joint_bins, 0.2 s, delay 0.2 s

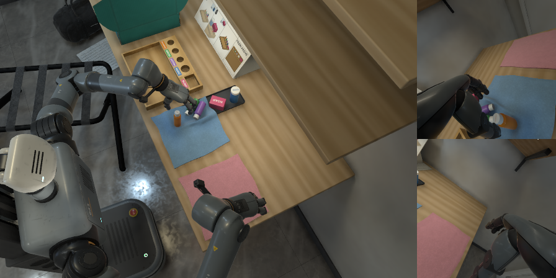R joints 56 75 -20 108 -107 93 -142, 535 -217 263, 0 0 -100, 100 0 0, 96, tips 17 -13 122, 29 106 123, 6 107 125, -18 107 121. L joints 12 64 0 134 67 -80 17, 502 251 131, 1 0 -100, -87 48 -1, 69, tips 17 -4 124, 27 -90 125, 6 -90 125, -13 -40 67. Torso joints 543. Base. Camera 352 -384 1207, 17 39 -90, 93 -37 2

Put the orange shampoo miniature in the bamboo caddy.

128 128 128 128 128 128 128 255 128 128 128 128 128 128 128 128 128 128 128 128 126 128 130 128 129 128 126 168 128 127 128 128 128 128 128 129 128 128 128 128 128 128 128 128
